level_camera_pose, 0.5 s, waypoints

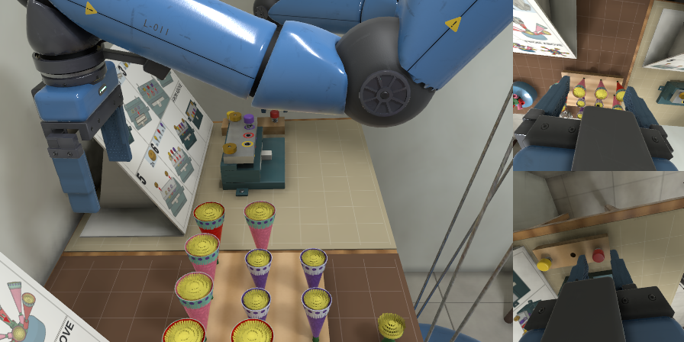R 16 496 1034, 0 100 0, 100 0 -4, 40. L -196 303 470, 0 100 0, 12 0 99, 94. Base. Camera 1343, -3 55 84, 100 5 0
R504624509500600500600500496040 L451576367500600500512500599094 B500500500

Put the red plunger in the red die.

R504627509500600500600500495032
